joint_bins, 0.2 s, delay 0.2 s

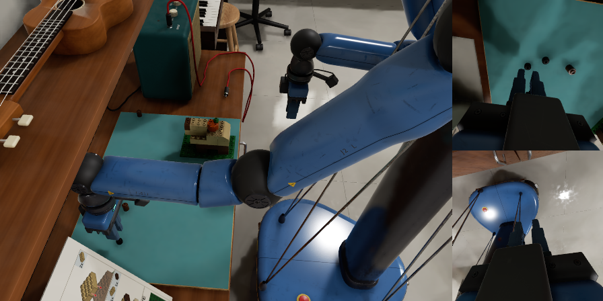R joints 0 -41 138 0 -97 0, 191 -216 807, 1 0 -100, 0 -100 0, 18. L joints -3 31 58 0 -89 0, 613 187 766, 0 0 -100, -5 -100 0, 13. Torso joints 662. Base. Camera 331 558 1510, 4 -65 -76, -100 -8 1

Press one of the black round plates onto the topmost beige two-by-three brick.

128 128 128 128 128 128 49 128 128 125 128 131 128 35 128 128 128 128
